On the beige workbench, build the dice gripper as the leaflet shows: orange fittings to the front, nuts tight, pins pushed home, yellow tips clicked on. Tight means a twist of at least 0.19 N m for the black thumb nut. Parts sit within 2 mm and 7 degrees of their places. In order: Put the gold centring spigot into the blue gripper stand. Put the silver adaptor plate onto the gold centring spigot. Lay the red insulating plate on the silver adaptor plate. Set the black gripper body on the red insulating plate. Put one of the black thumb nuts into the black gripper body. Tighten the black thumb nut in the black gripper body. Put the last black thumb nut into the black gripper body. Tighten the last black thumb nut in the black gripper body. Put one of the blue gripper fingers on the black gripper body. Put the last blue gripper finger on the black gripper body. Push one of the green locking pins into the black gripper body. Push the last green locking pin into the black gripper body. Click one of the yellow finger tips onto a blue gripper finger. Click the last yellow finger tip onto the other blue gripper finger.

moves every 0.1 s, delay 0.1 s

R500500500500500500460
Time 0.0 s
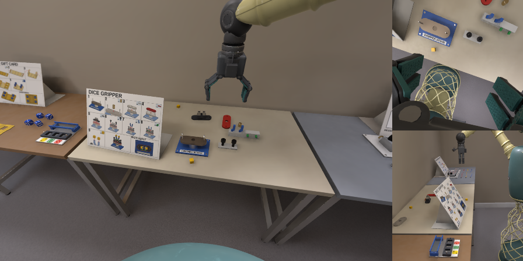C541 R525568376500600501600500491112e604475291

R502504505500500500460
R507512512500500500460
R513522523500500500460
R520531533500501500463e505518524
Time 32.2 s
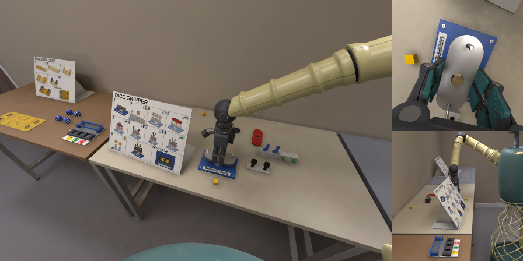C541 R525635368501600500531500595051e616512324

hold
hold
hold
R500499500
R500492500
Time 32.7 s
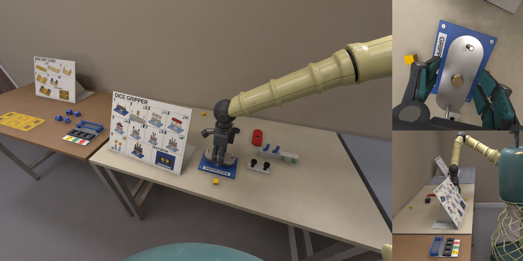C541 R525635368501600500531500595068e616512324

R500484500501500500500
R502475501501498500500
R505470504500496500500e512493486
R513472510500492500500e518500487
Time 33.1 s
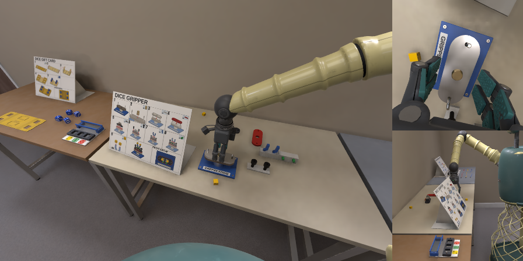C541 R526629368501600501530499595068e617509321

R522480516500486500500e522507489
R531491524500477500500e527517492
R538502530499470500500e529526495
R544511534499465500500e529531497
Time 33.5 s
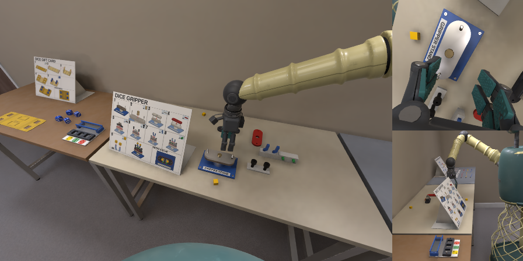C541 R535620375500600501508499600068e627512316

R546516535500462500500e527532498
R546517535501461500500e523532499
R546517535501461500500e520531499
R546517535501461499500e517529500
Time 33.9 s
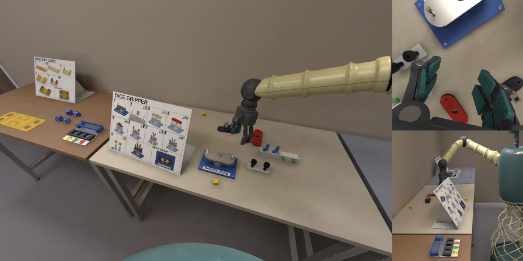C541 R554625390499600500454500589068e639526315

R546518536501462499500e513526501
R545519535501466500500e509524503
R544520534501472500500e508524503
R536519527501482499500e504520505
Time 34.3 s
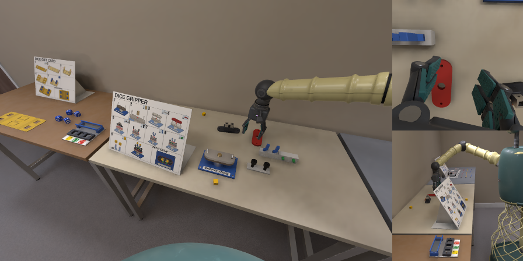C541 R575633405499600499414500551068e645538315

R523518518501492499500e501514505
R510512510e500509504
R502505503e499502502
Re500500500
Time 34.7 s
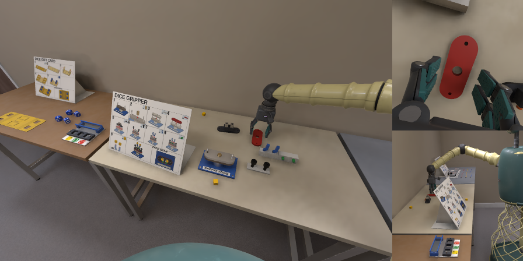C541 R586641414500600499406500535068e646545317

R499499500
hold
R499504500
R499510498
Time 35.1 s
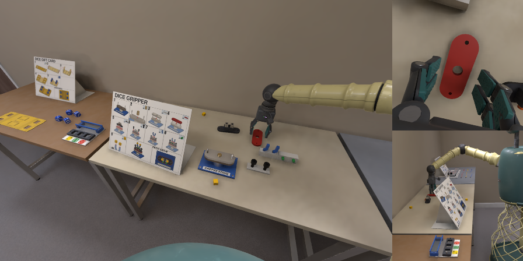C541 R586641414500600500406500535068e646545317

R499514498
R500515499
R499510500
R499504500
